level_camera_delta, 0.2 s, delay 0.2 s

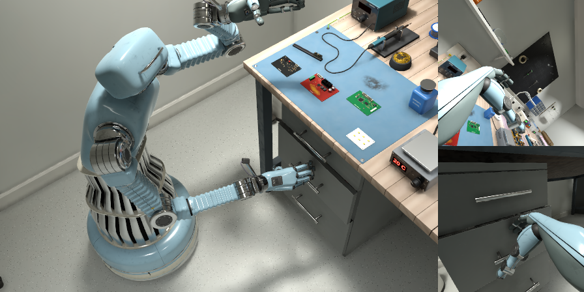R 131 1436 1008, 15 63 76, 99 -15 -7, 108, tips 16 22 126, 26 156 127, 6 155 127, -11 156 122, -28 156 103. L 89 787 1084, 47 -10 -88, -86 16 -48, 108, tips 16 -23 126, 25 -155 127, 7 -155 127, -11 -156 122, -28 -156 103. Camera 1575, -8 78 62, 99 10 0

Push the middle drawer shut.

R512500509500500500499t500500500i499499500m500500500r500500500l500501500 L500500500
